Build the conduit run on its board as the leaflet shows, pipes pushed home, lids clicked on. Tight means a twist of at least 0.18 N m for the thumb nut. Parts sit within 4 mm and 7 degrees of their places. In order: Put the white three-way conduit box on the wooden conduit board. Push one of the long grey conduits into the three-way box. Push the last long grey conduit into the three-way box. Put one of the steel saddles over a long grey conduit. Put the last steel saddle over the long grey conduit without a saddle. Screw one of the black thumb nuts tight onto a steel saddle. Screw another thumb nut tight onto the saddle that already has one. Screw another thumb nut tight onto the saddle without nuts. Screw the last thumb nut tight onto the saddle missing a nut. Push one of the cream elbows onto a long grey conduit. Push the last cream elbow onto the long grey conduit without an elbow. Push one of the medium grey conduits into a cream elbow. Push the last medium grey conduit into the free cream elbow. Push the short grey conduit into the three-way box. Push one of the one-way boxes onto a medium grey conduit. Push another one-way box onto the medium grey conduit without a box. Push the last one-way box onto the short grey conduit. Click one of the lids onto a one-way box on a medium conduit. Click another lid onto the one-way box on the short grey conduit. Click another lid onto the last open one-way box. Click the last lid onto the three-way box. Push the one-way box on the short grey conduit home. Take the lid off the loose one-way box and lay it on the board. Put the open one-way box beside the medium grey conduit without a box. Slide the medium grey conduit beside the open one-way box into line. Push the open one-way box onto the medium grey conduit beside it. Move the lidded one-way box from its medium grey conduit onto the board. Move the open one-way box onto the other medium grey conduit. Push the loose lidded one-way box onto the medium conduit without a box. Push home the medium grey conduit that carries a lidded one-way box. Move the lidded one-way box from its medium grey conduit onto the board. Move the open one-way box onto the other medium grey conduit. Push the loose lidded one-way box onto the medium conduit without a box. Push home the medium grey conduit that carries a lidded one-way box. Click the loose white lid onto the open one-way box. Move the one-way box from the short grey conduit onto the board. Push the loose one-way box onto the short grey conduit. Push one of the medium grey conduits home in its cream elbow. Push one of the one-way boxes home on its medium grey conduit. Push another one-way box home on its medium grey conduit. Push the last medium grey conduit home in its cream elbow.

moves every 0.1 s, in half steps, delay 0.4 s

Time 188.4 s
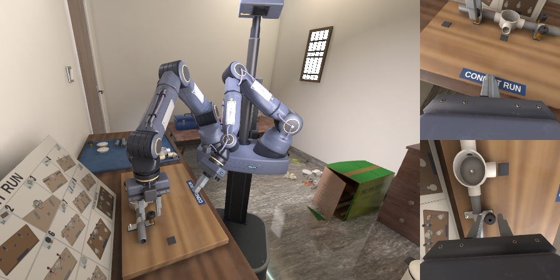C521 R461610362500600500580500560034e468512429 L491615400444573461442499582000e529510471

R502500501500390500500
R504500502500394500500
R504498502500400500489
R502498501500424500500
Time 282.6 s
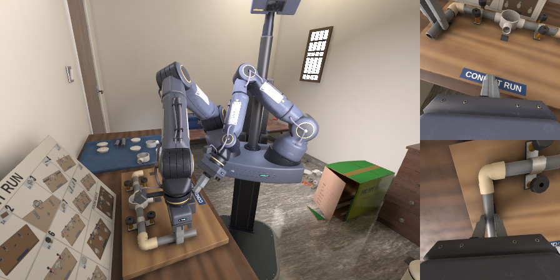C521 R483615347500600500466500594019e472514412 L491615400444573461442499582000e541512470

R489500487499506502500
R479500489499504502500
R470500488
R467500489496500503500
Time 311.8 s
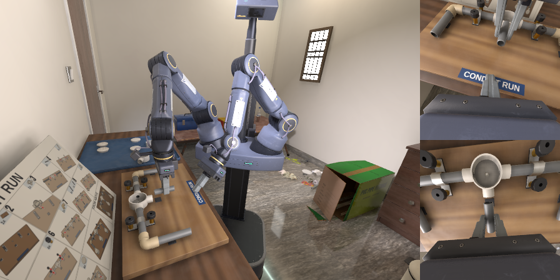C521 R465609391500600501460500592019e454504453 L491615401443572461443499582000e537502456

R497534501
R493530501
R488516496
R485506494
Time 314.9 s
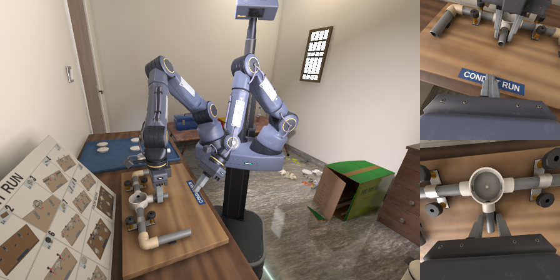C521 R460615389499600500460500591026e452508450 L491615401443572461443499582000e537502456

R502472501
R501444503500500500540
R499434511500506500540
R494442524500516500540
R483462552500532500540
R472482581500548500539
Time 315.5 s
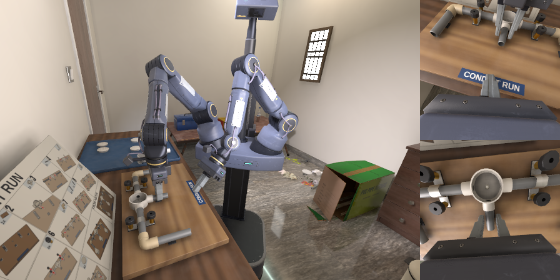C521 R459609389499600500460500591026e452505453 L491615401443572461443499582000e537502455

R467494594500558500500
R465496597500562500500
R464496599502560501500
R465496602502562501500
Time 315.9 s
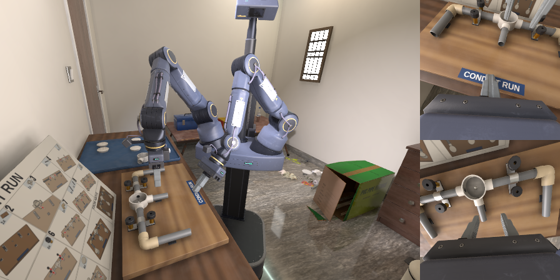C521 R455600402499600500487500599071e453497464 L491615401443572461443499582000e537502455

R465496602500562500500
R464496599500562500500
R464496601501562498500
R464496601501562498500
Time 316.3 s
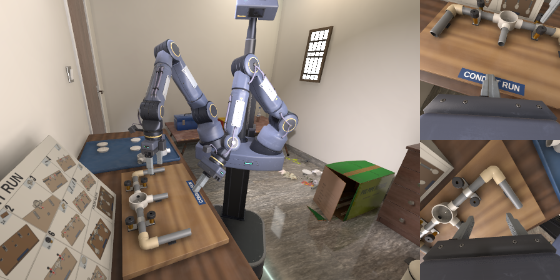C521 R447600424499600500533500594074e455489479 L491615401443572461443499582000e537502455

R465496597502560501500
R464496599502562501500
R465496597500560500500
R464496599500560500500
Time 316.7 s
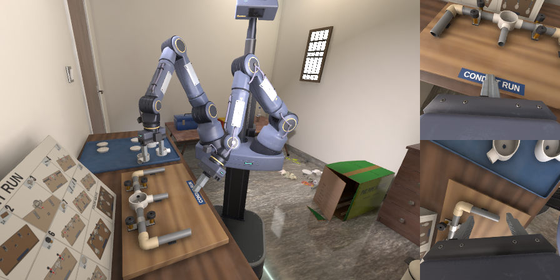C521 R440599443500600499569500573074e460484494 L491615401443572461443500582000e537502455

R464496599502562501500
R465496597502562501500
R465496597502560501500
R464496599500562500500
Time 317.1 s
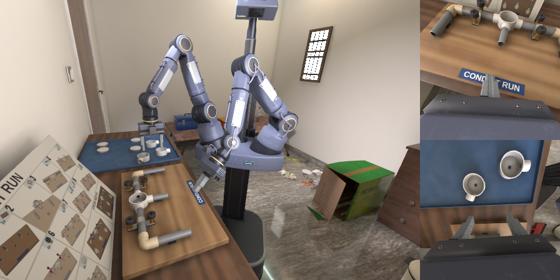C521 R432598468500600499596500528074e467481505 L491615401443572461443500582000e537502455

R464496601500562500500
R464496601500562500500
R464496601503562499500
R466498596503560499500
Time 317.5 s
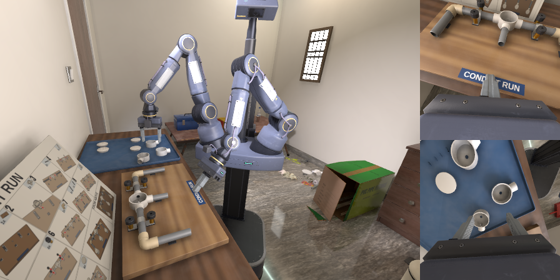C521 R425598487500600499599500488074e472480509 L491615401443572461443500582000e537502455

R470506584502552501500
R477516563502540501500
R486536538500524500500
R495550513
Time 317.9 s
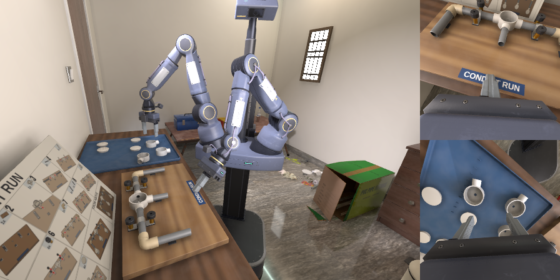C521 R418597509500600500583499444074e470480507 L491615401443572461443500582000e537502455

R501544503
R503528499502500501500
R504512497
R504506497
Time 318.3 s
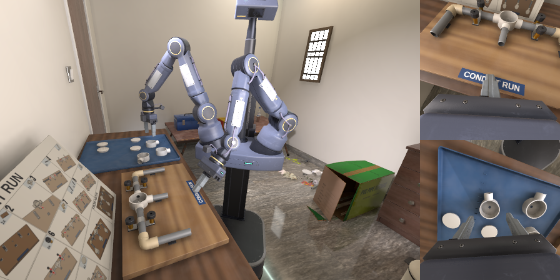C521 R414606518500600499570499429074e460484502 L491615401443572461443500582000e537502455

R501502498
hold
hold
hold
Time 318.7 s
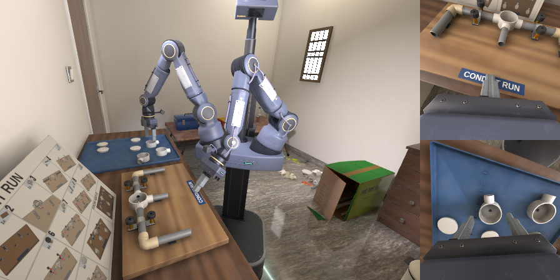C521 R415609518500600500570500429074e456486501 L491615401443572461443500582000e537502455

R503518499
R503536499
R502542501
R500532500
R503522499
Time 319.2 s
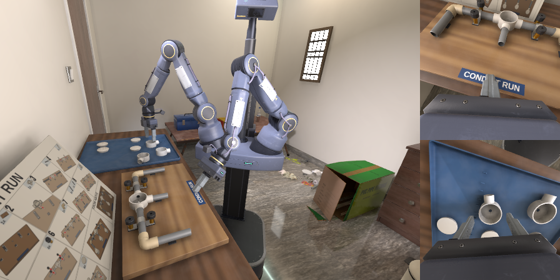C521 R414610518500600500570500429074e455487500 L491615401443572461443500582000e537502455

R503512499
hold
R501502498
R501500498499500502460
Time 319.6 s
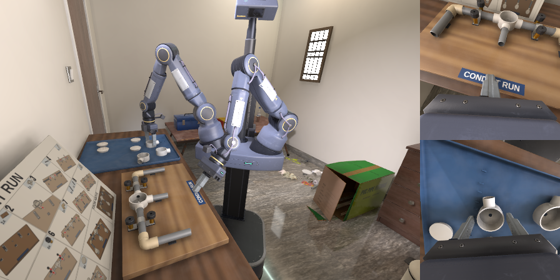C521 R414618518500600500570500429074e448491499 L491615401443572461443500582000e537502455

R503498499500500500460
R502498501500500500460
hold
hold
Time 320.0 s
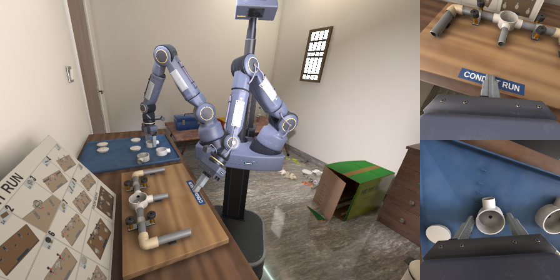C521 R414619518500600500570500429074e447492499 L491615401443572461443500582000e537502455

R503498499500500500460
R503498499500500500490
R503498499500500500490
R501500498500500500490
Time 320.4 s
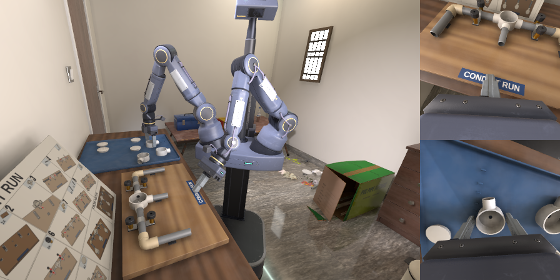C521 R414619518500600500570500429059e447492499 L491615401443572461443500582000e537502455

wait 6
R502470501
R503438499
R505418496500498500500
R508418489500494500500
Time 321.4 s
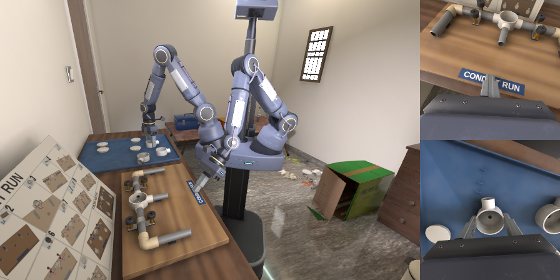C521 R414619518500600500570500429059e447492499 L491615401443572461443500582000e537502455

R518438467500484500500
R531466439500472500500
R540484417500462500500
R548492408500456500500
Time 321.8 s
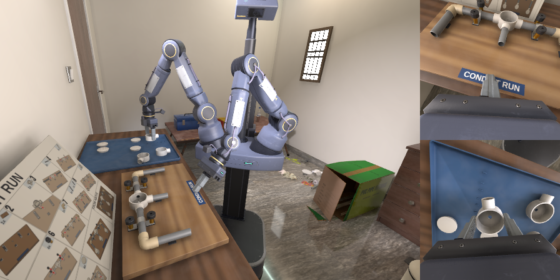C521 R415604517500600500572500430059e462483503 L491615401443572461443500582000e537502455

R551496402500452500500
R551496402500452500500
R550496404500454500500
R551496402498454499500
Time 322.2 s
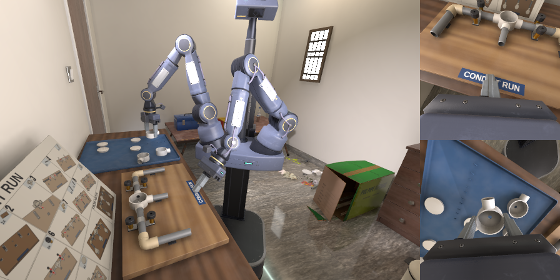C521 R424599498499600500590500456059e473480509 L491615401443572461443500582000e537502455

R551496402498454499500
R552496401500452500500
R553496402501452498500
R552496403499452497500
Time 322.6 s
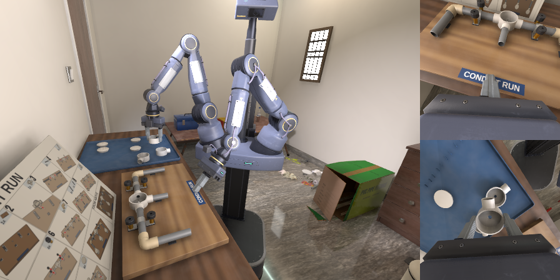C521 R433598480499600500599501485059e473480511 L491615401443572461443499582000e537502455

R552496403498452499500
R552496408498454499500
R553496406500454500500
R554496404500452500500
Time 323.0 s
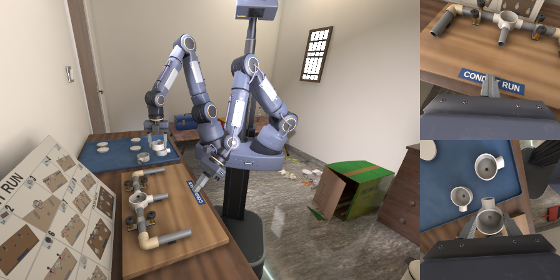C521 R443597458500600501598500522059e467481505 L491615401443572461443499582000e537502455

R553496406498452499500
R555498407498454499500e477522433
R557498408500454500500
R558498406500452500500
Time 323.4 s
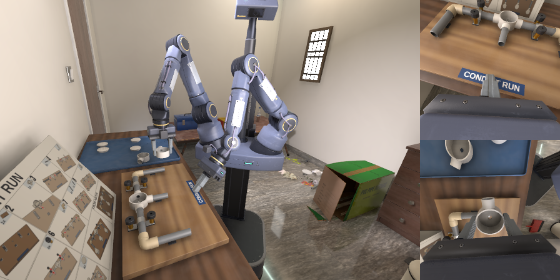C521 R454597437500600501584500555059e462484493 L491615401443572461443499582000e537502455

R557498408498454499500
R559498409497454501500
R559498409497454501500
R560498410500454500500
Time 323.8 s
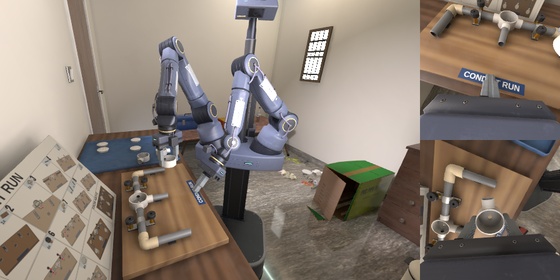C521 R465596417500600501559499581059e458489477 L491615401443572461443499582000e537502456

R562498411500454500500
R562498411498454499500
R564500412498454499500
R563500414500456500500
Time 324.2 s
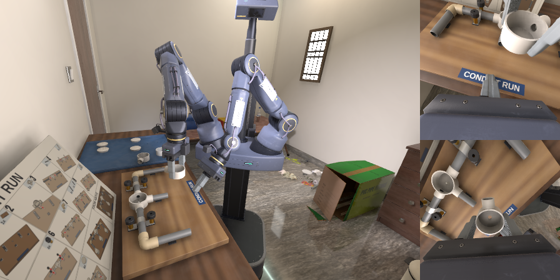C521 R479596394500600501523499597059e459496460 L491615401443572461443499582000e538502456

R564500416499456502500
R564502416497456501500
R559508425498460499500
R550516438500468500500
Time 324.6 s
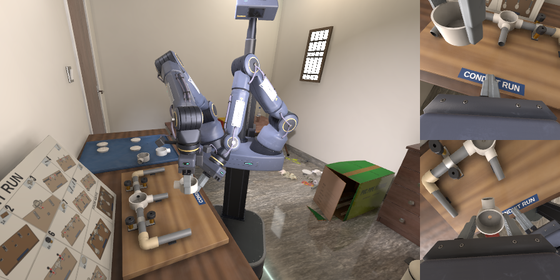C521 R490596377500600501493499600059e464507443 L491615401443572461443499582000e538502456

R533536461497480501500
R516552484497490501500
R505548496
R502530501
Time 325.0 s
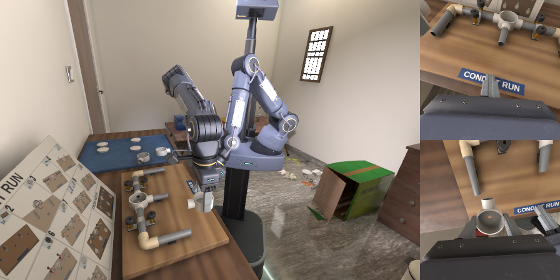C521 R502598360500600501464499593059e474519429 L491615401443572461443499582000e537502456

R502514501
R502506501
hold
hold
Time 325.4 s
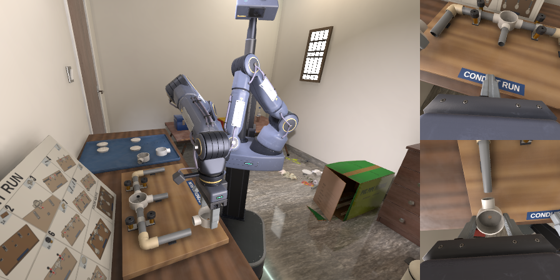C521 R504607358500600500459500591059e476524426 L491615401443572461443499582000e537502456

R501500503
hold
hold
hold
R500516500
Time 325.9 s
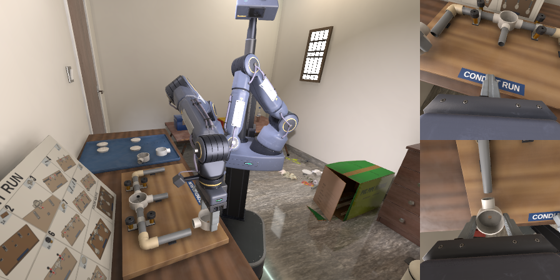C521 R504608358500600500460500591059e476525426 L491615401443572461443499582000e537502456

R500534500
R494532499
R488518496
R483508493
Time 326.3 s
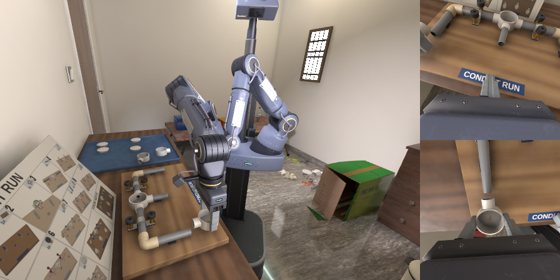C521 R504611358500600500460500591059e476525426 L491615401443572461443499582000e537502456

R482502490
R481498490
R476500489
R468500487
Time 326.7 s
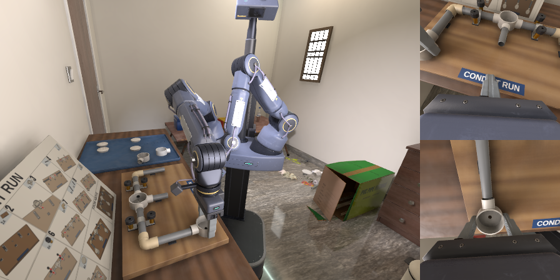C521 R501615357500600500459500591059e475528424 L491615401443572461443499582000e537502456

R468500487
R468500487
R470500488
R473500490
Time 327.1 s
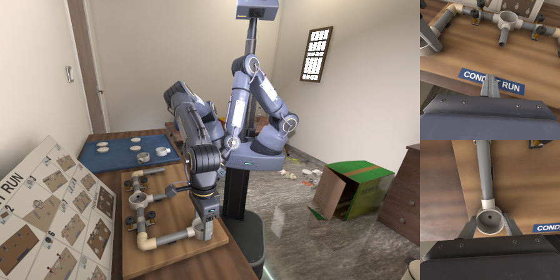C521 R499615355501600501459500591059e474530424 L491615401443572461443499582000e537502456

hold
hold
hold
R484500500
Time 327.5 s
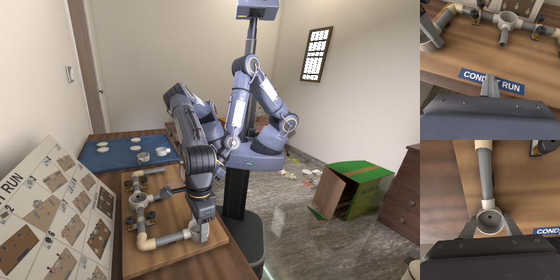C521 R497615353502600501459500591059e474531423 L491615401443572461443499582000e537502455

R496500507
R504500509
R510500510
R511498508
R511498506
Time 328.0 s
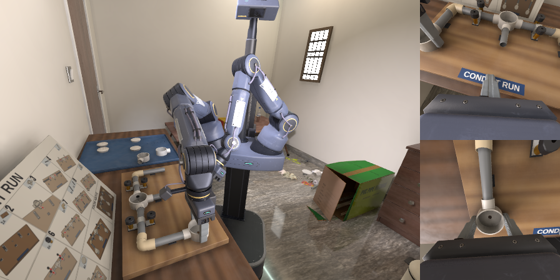C521 R497615354501600500459500591059e474530424 L491615401443572461443499582000e537502455

hold
R507498504
hold
hold
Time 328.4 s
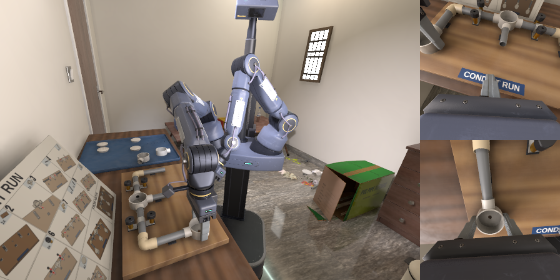C521 R498615355500600500460500592059e474529424 L491615401443572461443499582000e537502456

hold
R504498500
R502500501500500500510
R502500501500500500508
